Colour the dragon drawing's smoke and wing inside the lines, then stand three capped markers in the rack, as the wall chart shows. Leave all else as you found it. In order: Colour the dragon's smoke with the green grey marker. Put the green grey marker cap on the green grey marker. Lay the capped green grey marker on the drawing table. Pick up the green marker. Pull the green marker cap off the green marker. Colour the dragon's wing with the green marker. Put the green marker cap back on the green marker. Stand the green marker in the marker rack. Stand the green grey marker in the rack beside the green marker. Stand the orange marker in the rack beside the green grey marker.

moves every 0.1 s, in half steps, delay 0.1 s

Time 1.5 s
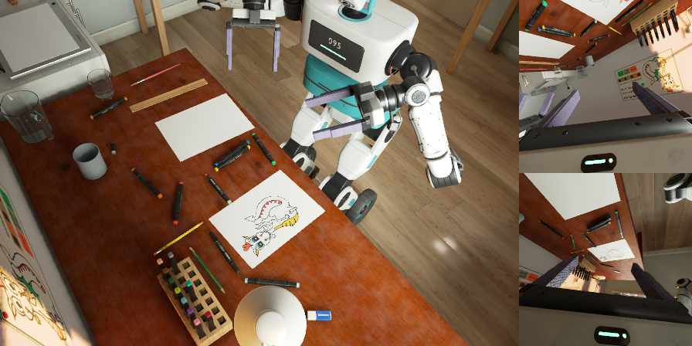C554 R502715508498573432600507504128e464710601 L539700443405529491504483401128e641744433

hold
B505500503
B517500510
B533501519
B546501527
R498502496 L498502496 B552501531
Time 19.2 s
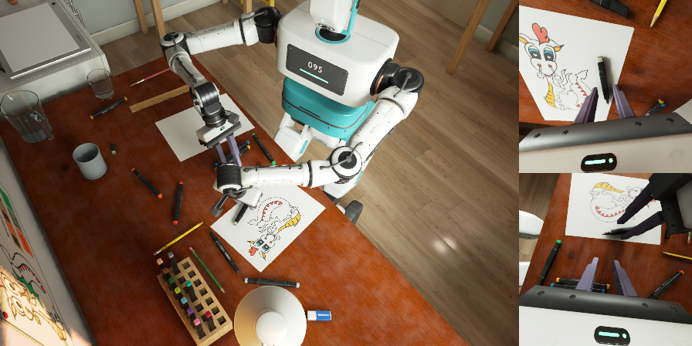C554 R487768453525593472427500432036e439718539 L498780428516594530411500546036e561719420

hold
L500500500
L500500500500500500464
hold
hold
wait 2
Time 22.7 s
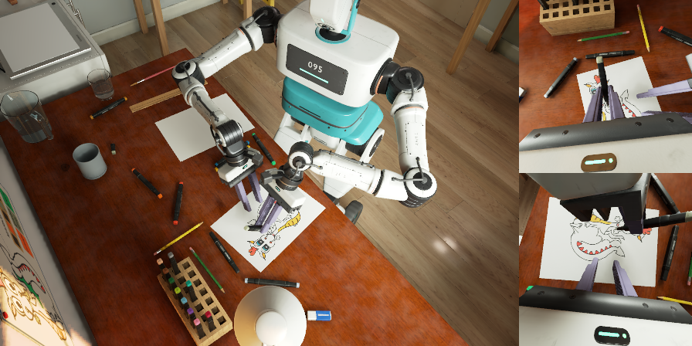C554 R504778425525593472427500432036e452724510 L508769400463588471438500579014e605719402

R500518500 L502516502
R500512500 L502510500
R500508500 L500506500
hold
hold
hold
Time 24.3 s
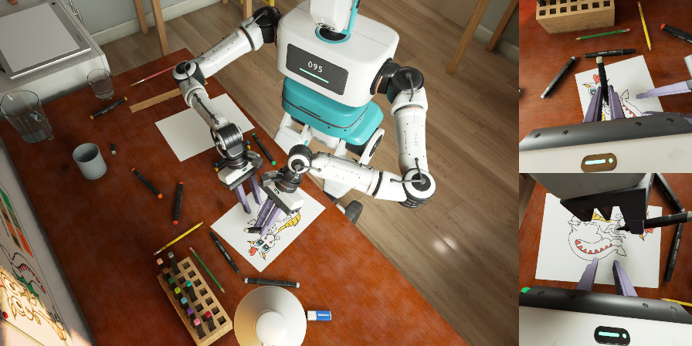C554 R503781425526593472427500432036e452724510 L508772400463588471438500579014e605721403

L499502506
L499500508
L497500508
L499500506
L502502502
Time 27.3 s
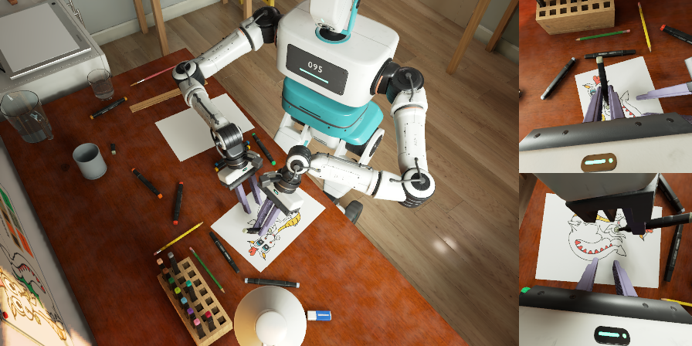C554 R503781425526593472427500432036e452725510 L507772399463588471438500579014e605720403

L499500490
L495502489
L493500489
L493500489
L495502489
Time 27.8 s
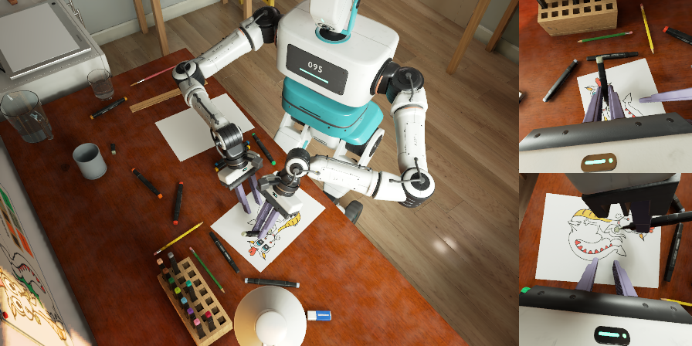C554 R503781425526593472427500432036e452724510 L506772397463588471438500579014e604720403

L497500490
L497500492
L497500494
L496498496
L502494496
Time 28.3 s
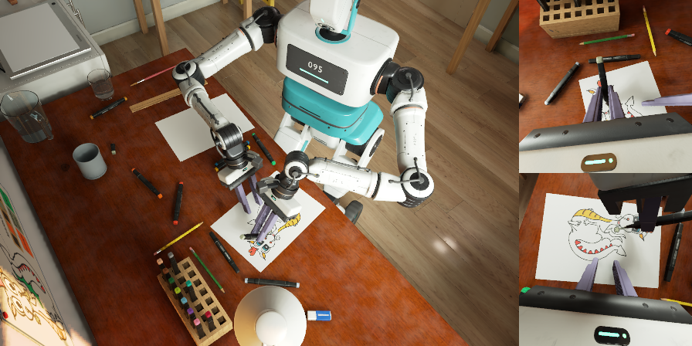C554 R503781425526593472427500432036e452725510 L505772395463588471438500579014e604720403

L515492487
L527494477
L520498482
hold
hold
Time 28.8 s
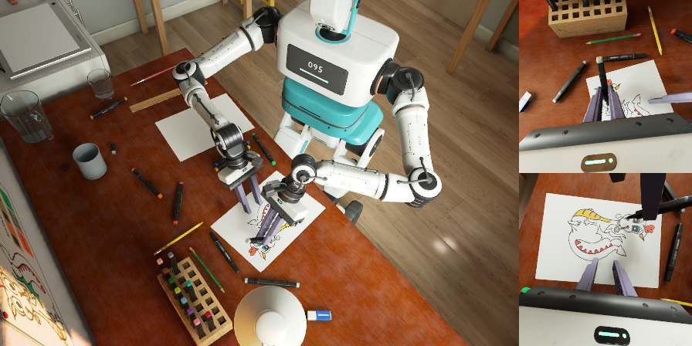C554 R503781425526593472427500432036e452725510 L509770391463588471438500579014e608719402

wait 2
L500502500
L500506498
L500508498
L500508500
L504504502
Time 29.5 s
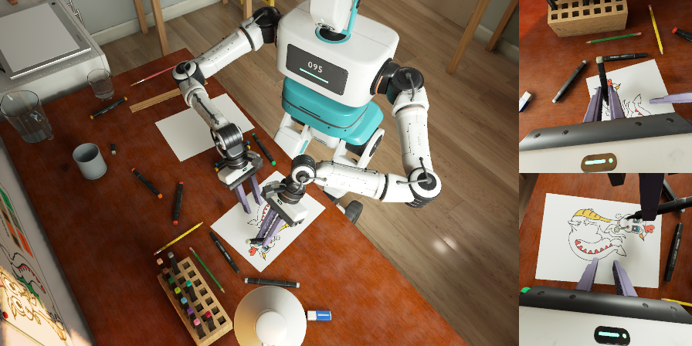C554 R503781425526593472427500432036e452724510 L509771391463588471438500579014e608720402

L506502505
L510502505
L510500505
L509502507
L509502507
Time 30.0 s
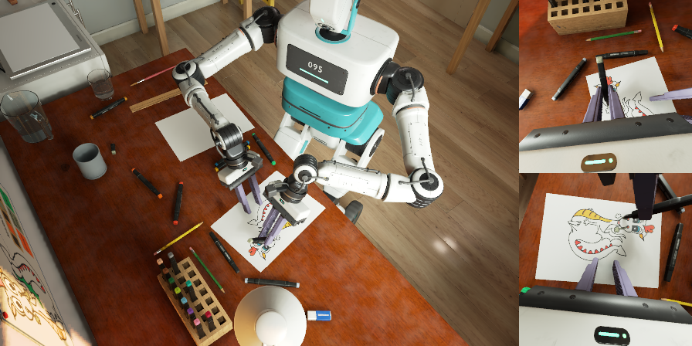C554 R503781425526593472427500432036e452725510 L511772392463588471438500579014e610720402

L509500507
L509502507
L508502505
L506500503
L499500506
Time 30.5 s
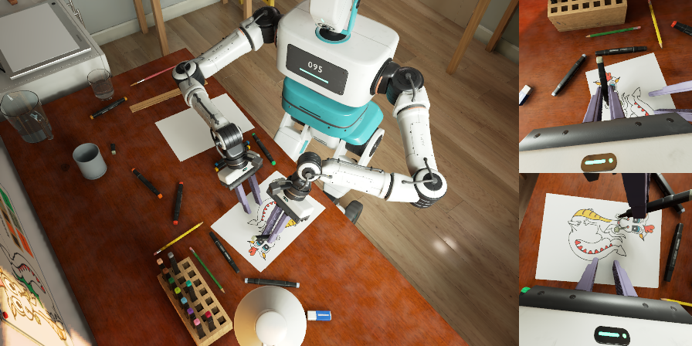C554 R503781425526593472427500432036e452725510 L513772394463588471438500579014e612720402

L495502508
L500502504
L506500501
L506500501e508494499
L504500502e506492499
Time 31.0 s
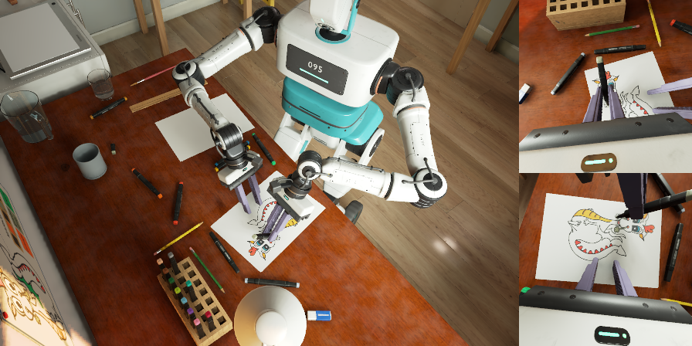C554 R503781425526593472427500432036e452725510 L514772395463588471438500579014e612720402

L504502500
L502502496
L501500494
L499500494
L501500494
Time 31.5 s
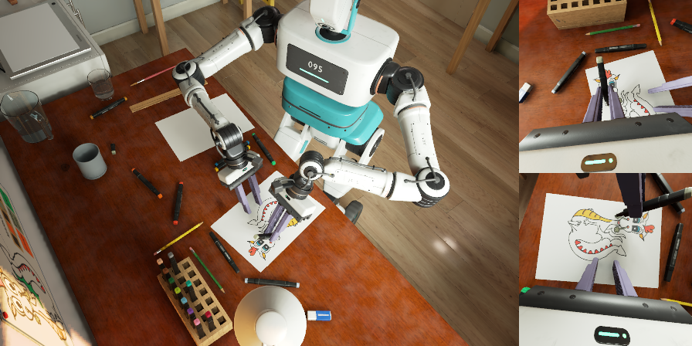C554 R503781425526593472427500432036e452724510 L515772395463588471438500579014e613719402

L503500494
hold
L498502496
L494502495
L494500495
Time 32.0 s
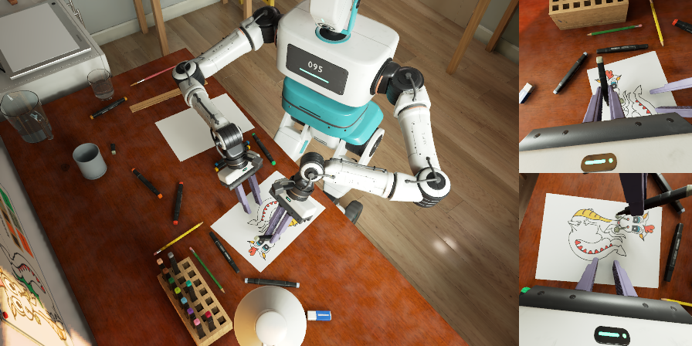C554 R503781425526593472427500432036e452724510 L515772393463588471438500579014e614719402

L496500496
L497500494
L496500496
L494500501
L495500506
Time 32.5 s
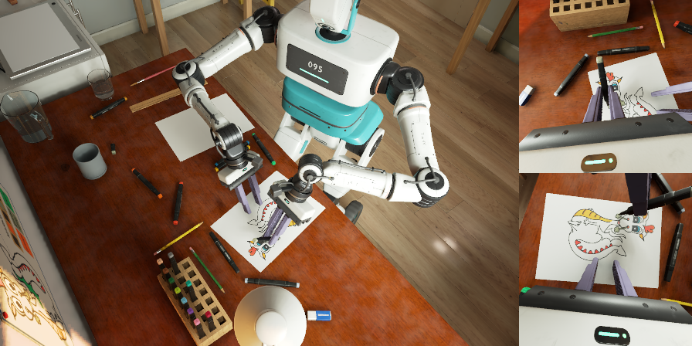C554 R503781425526593472427500432036e452724510 L514772392463588471438500579014e613719402

L501502506
L505502507
L505500507
L502498504
L500494500
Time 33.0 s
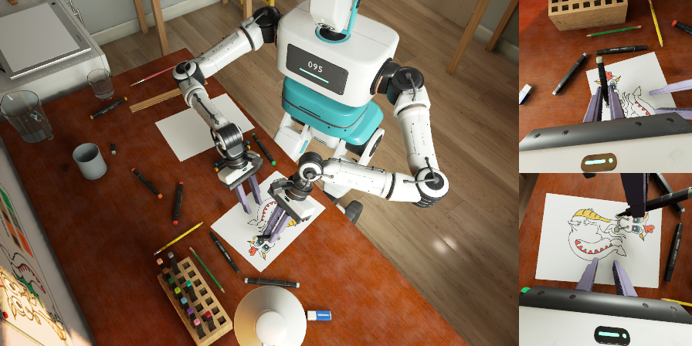C554 R503781425526593472427500432036e452724510 L514772394463588471438500579014e613719402

L500486498
L500482500
L498488500
L498496500
hold
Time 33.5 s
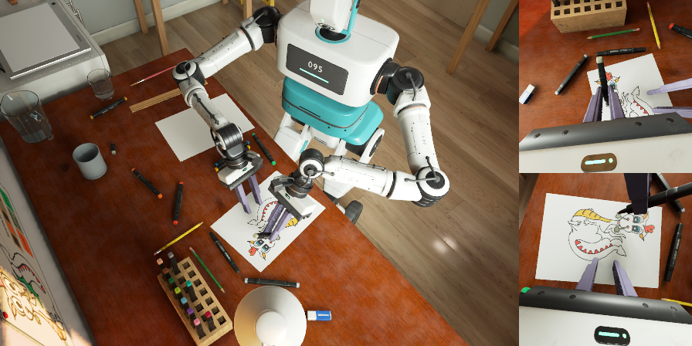C554 R503781425526593472427500432036e452724510 L514769394463588471438500579014e613718402

hold
R500496500 L498486502500504500500
R500484502 L495472506498508498500
R496466504 L490470515495516493500
R485456507500502500500 L481476524493526491500
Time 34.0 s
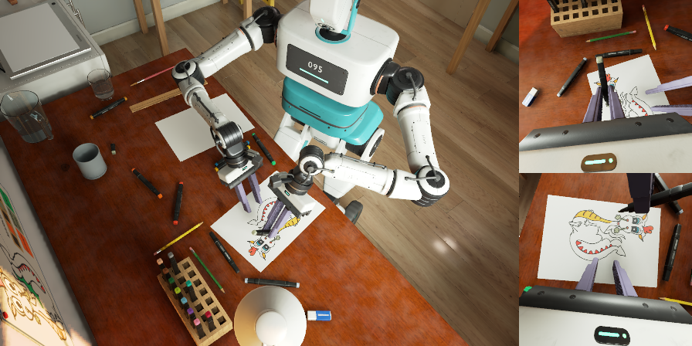C554 R503779425526593472427500432036e451724510 L513765395463588472442502581014e612717402

R466462515502504500500 L477480530493532489500
R447472525502506500500 L477480530491534489500
R432480531502508500500 L477480530491534491500
R430482533502508500500 L477482532493534493500
R430486533502508502500 L477482532493534493500
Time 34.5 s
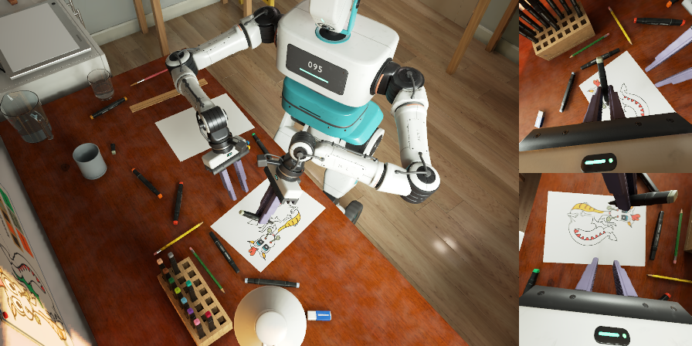C554 R490770431524593472423500436036e446720517 L507759403463590476470513595014e605713401

R430488533500506500500 L477484530491534493500e474482501
R428488535500506500500 L477484532491534493500e480480500
R428490535502508500500e481482550 L477484532492536495500
R428490533502508500500e485486545 L477486532492536495500
R428490533502508502500e487488547 L477488530492534497500
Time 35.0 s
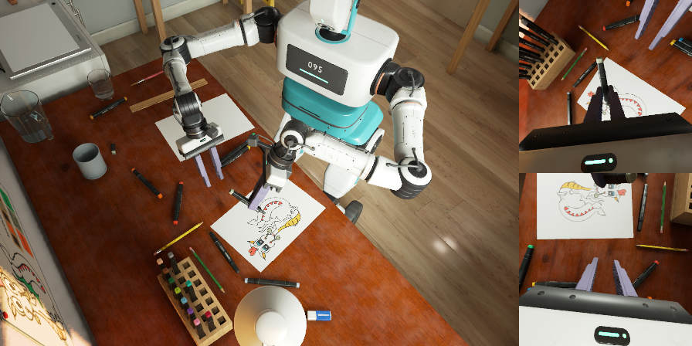C554 R471766441522593471419500442036e440717531 L501754412461590481504522597014e598708402

R428492535502508502500e490490543 L475488532492534497500
R428492533502508500500 L477488532492536499500
R428496533502508500500 L477490532492536499500
R428496535502508502500 L477492532492536499500
R428496535500508500500 L475492532492534501500
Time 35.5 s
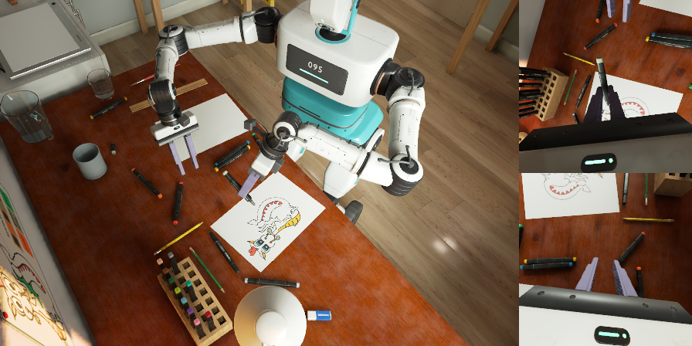C554 R451765450519594471415501448036e438715543 L494751421458590488537529588014e592706403

R428498535500508500500 L475492532492534503500
R426500535502508502500 L475492532492536503500
R428500533502508502500 L477494532491536505500
R428502533500508500500 L477496532491534507500
R428502533500508500500 L477498532489534507500
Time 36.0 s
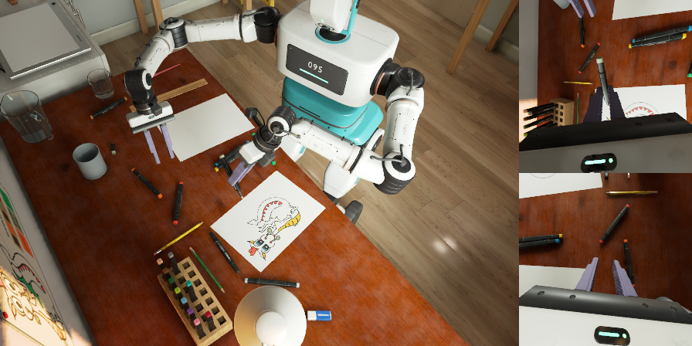C554 R431764460516594470411501454036e437714552 L488750430452588496562537569014e588706404

R428504535500510502500 L475498532489534507500
R428504535500510502500e499492514 L475498532491534507500
R426506535502508500500e499492506 L475498532491534509500
R426506533500508500500e500494504 L475500532489532511500
R428510533500508502500 L477502532489532511500
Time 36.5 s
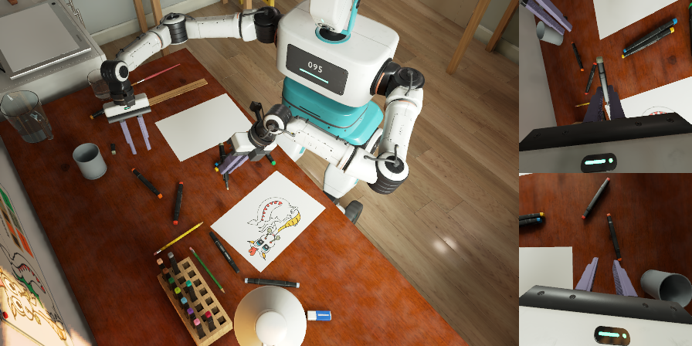C554 R411765470514594469408501462036e437712556 L481749438446584504577548541014e585708405

R428508533500508502500 L477502532489532511500
R430510533502508502500 L475502530489532513500
R430512533502508502500 L475504530488532515500
R435512530500508502500 L477504530488530515500
R441510526500506502500 L479502530488526515500
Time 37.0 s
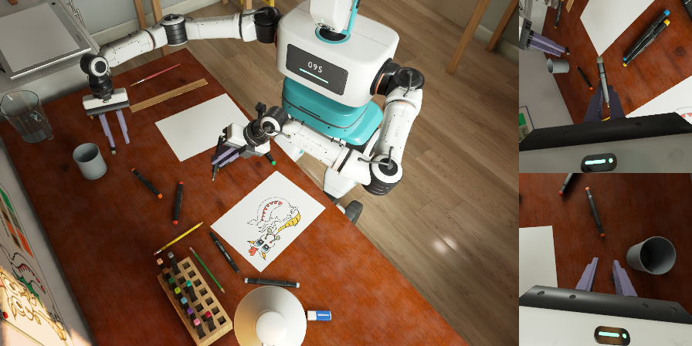C554 R392768479511594468405500469036e437712554 L474750447438578513579561510014e582711406

R458506518500504500500 L484502522491520511500
R477504512500504500500 L489502513495514508500e496496502
R489502505 Le500498500
L500500502
L502502500500500500500
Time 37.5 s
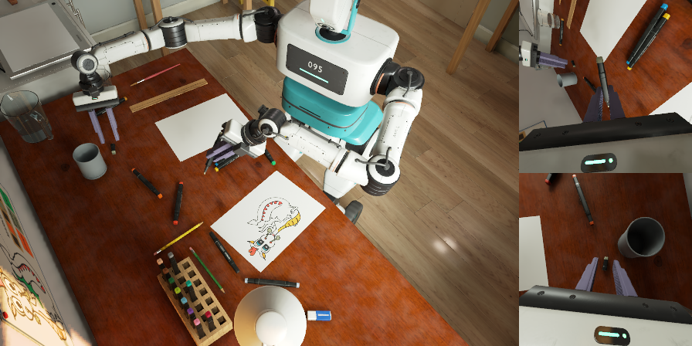C554 R384769483510594467404500472036e437712550 L471750451435574517574567496014e581712407

L500500500
hold
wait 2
R500512498
R499526494
R499540490
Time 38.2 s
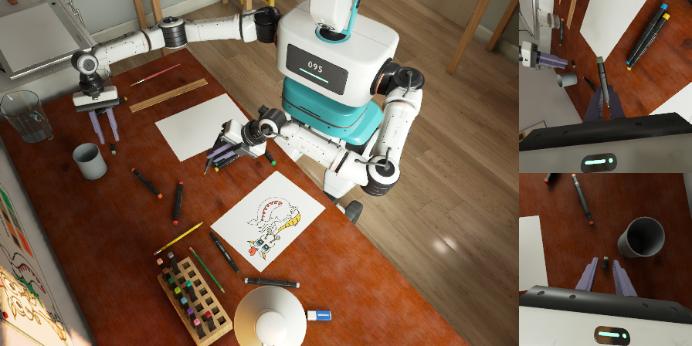C554 R384770483510594467404500472036e437712550 L471750452435574517574567496014e581713407

R501546490
R503540492
R501530494
R500516496
hold
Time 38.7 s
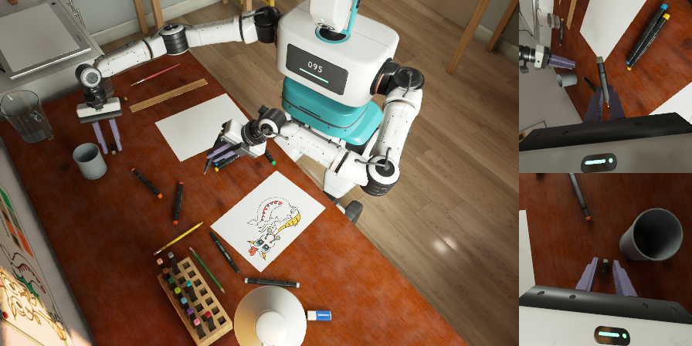C554 R384781481510594467404500472036e438716547 L471750452435574517574567496014e581713407

hold
R500498500500502500464
hold
hold
hold
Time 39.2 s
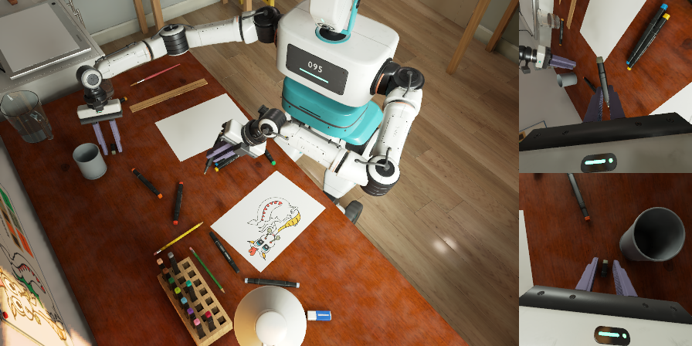C554 R384781480510594467404500473036e438717547 L471750452435574517574567496014e581713407

hold
hold
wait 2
R500484502 L497504490498500500500
R504466504502502502500 L492508479
R518454504502512504500e495478548 L491508475
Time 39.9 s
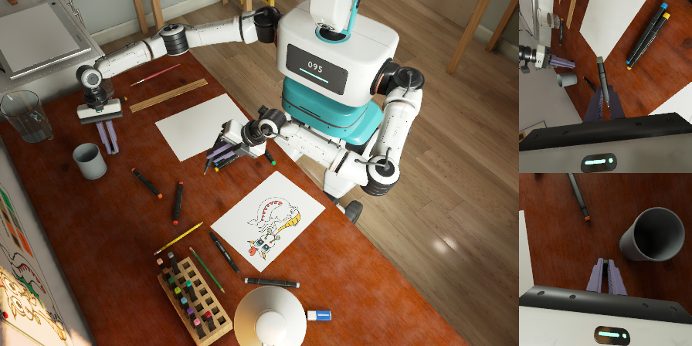C554 R384780481510594467404500473012e438716548 L471751451435574517574567496014e581713407

R536452500504524504500 L492508477
R553456491504532500500 L495504485
R567464479502536496500
R578470466501536490500
R583474454500534484500
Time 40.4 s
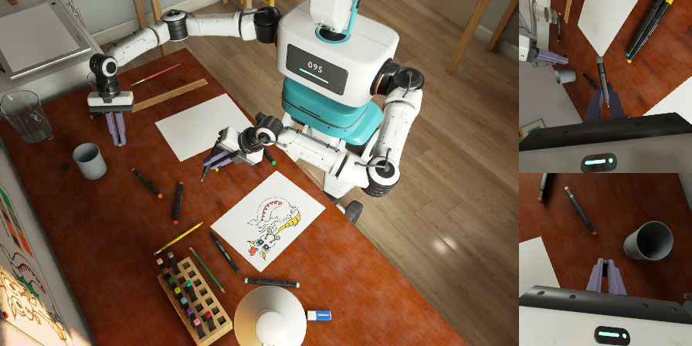C554 R395768479500595469400498496012e438712561 L469752446435574517574567496014e582714407

R584478442500532478500
R587484437501528474500
R587488433499526472500
R586492430499524470500e499502450
R582494426501520468500
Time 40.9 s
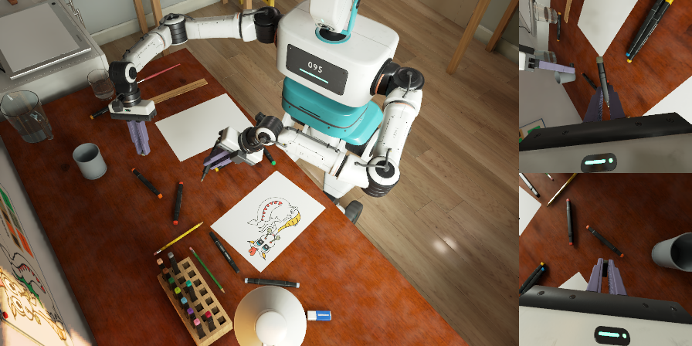C554 R418763463509594468405518525012e437712554 L469752446435574516574567496014e582714407

R580496424501518468500
R580498424501518466500
R578498426501516466500
R576500423501514466500
R574500423502512464500e521512434
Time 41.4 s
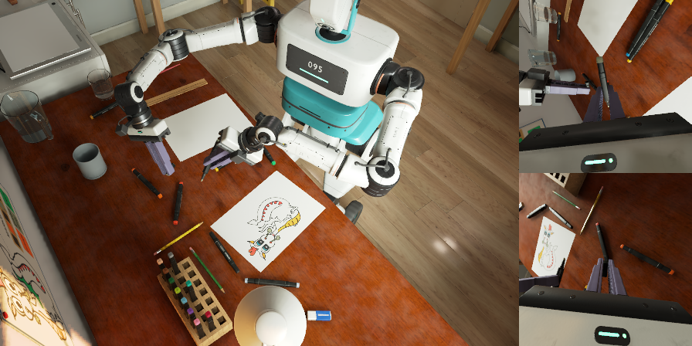C554 R440762442533588466421545541012e439715536 L469752446435574516574567496014e582714407

R572500425502512464500
R565500430501510468500
R550496461500506478500
R531494491501504488500
R514494503
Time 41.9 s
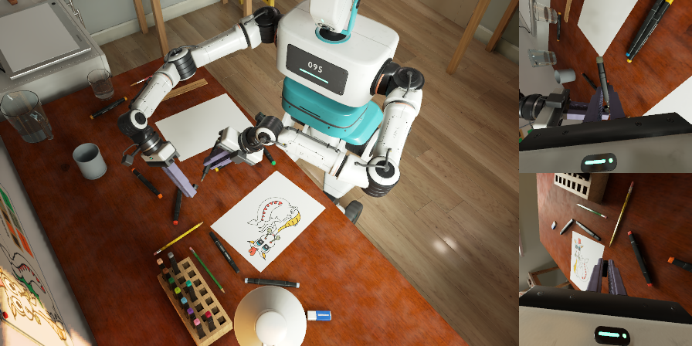C554 R459761424554576464442565549012e445719519 L469752446435574516574567496014e582714407

R504498502
hold
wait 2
R500500502498500500500 L498502498
R502498504 L498502496
R503496506 L498502496
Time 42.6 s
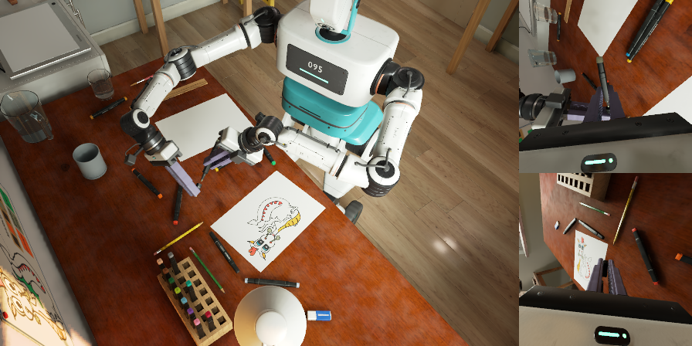C554 R460761425556575463443566549012e445720521 L469752446435574516574567496014e582714407

R503496506 L497502492
R503498506 L497504492
R501500506
R502498504 L498502496
R504498504 L499502494
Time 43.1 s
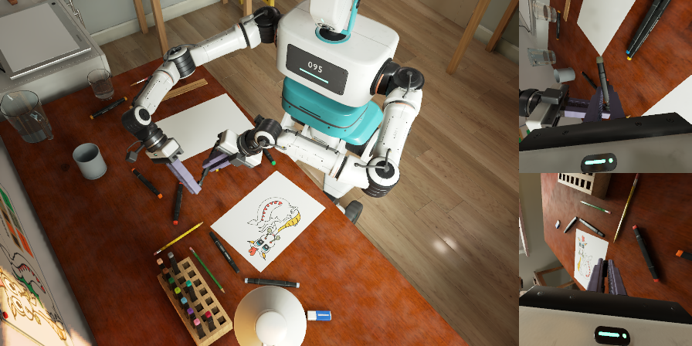C554 R461760426556574463444567549012e444720523 L468753444435574517574567496014e582714407

hold
R500500502
hold
hold
R502498504 L498502496
R503496508 L497504492
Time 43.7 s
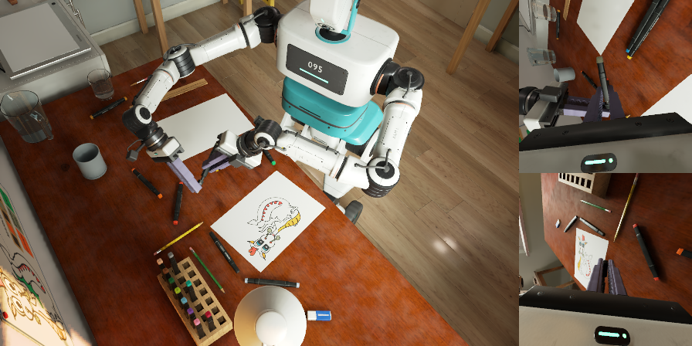C554 R462760427556574463444567549012e443720524 L468753444435574517574567495014e582714407

R503496508 L497504490
R503496508 L497504490
R501498506
R502498504502498498500
hold
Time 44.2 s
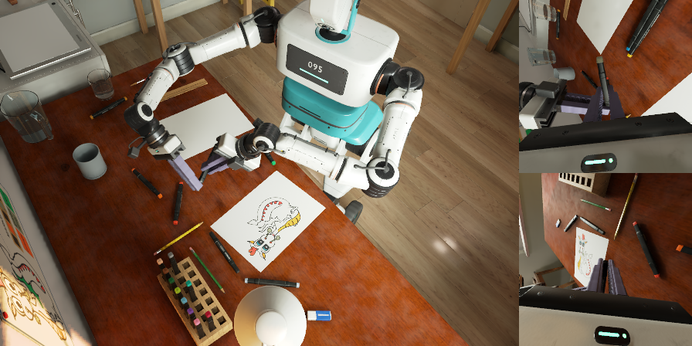C554 R462759429555574462444567549012e443720526 L467754442435574518574567495014e582715407

hold
R505498509502496498500 L499504488496496500500
R505496511 L500504482494494499500
hold
L498506480
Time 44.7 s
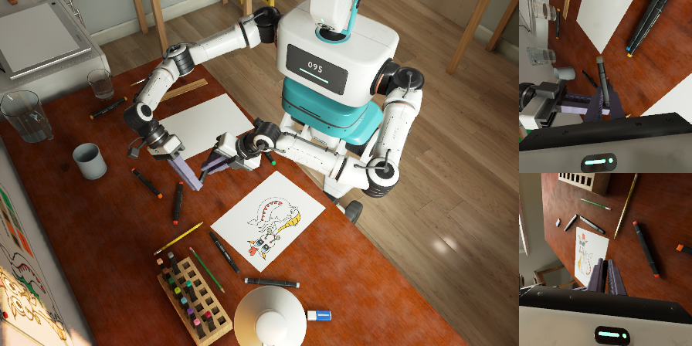C554 R462759429556574463444567549012e443720526 L467754443434574517574567495014e582715407

R505498511
hold
R505496511504494496500
R507496511 L500506478
R507496513 L500506476
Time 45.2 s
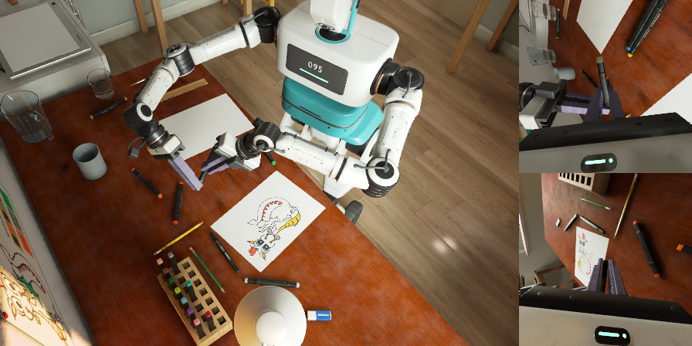C554 R462759429556574463444567549012e443720526 L467754442434574517574567495014e582715407

L498508476494494497500
hold
R507496513504494496500
hold
hold
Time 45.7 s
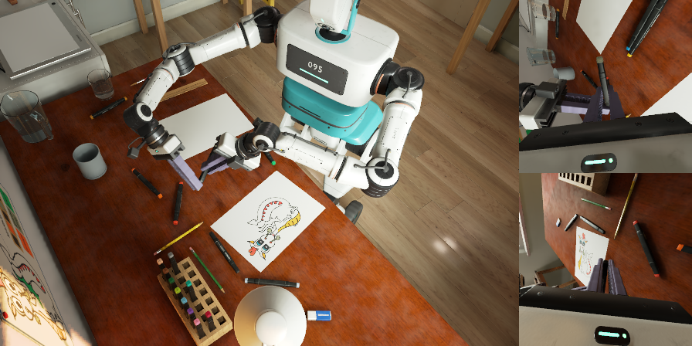C554 R462759429556574463444567549012e443720526 L467754442435574517574567495014e582715407

R503498506502496498500 L500504482496494500500
R502498502502498500500 L501502490498496500500
R500500500500500502500 L500502496500498500500
R498500498 L500500502502500498500
R496500498 L500498504
hold
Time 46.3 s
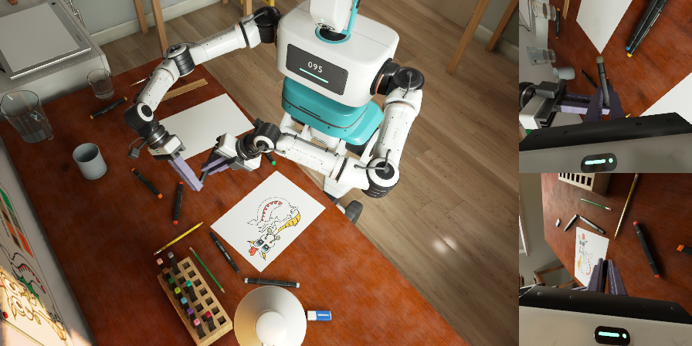C554 R462759428556574463444567549012e443720525 L467754442435574517574567496014e582715407

R496500498498502502500 L501498506
hold
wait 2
R498500498 L502500502
R500500500500500502500 L502500500500500500520
hold
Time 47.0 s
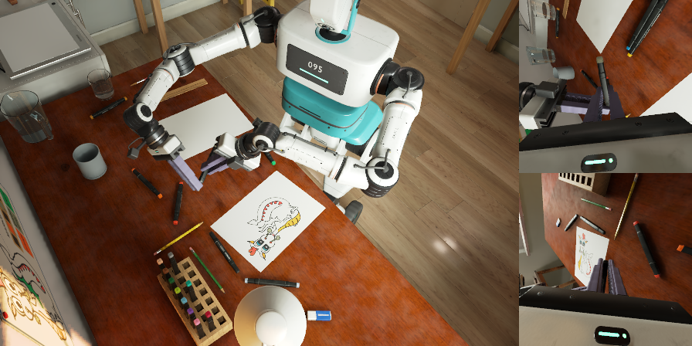C554 R462759428556574463444567549012e443720525 L467754442435574517574567496014e582715407

R498500500500500500500
hold
hold
R502500500
hold
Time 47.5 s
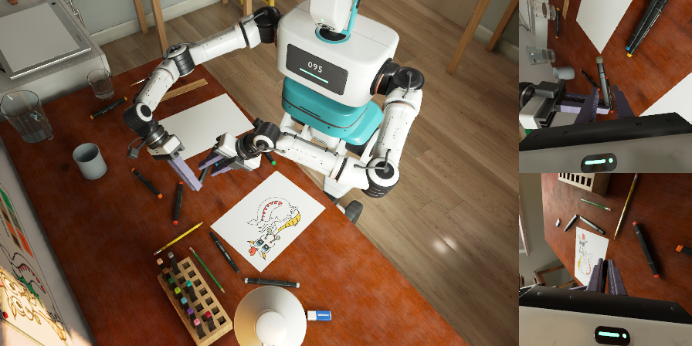C554 R462759428556574463444567549012e443720525 L467754442435574517574567496034e582715407

R502500500498496504500 L504494498
R506498501495492508500 L512488497
R512496501491486513500 L522478496502500500503
R516494504488480517500 L532472499504498496500
R518496504488478519500e496488504 L541482510509496491500
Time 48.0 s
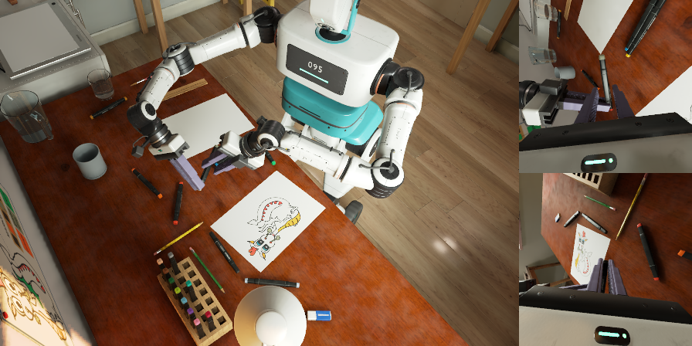C554 R464759429553577463435564540012e443720526 L471750442435574517575566497034e584714406

R518498504486476519500 L546496521513494487500e521488492
R518500504486474521500 L548504525516492486500
R518502504488474521500 L547508529518490484500
R518504504488476519500 L547514529518490482500
R518506504488474519500 L545516529516492482500
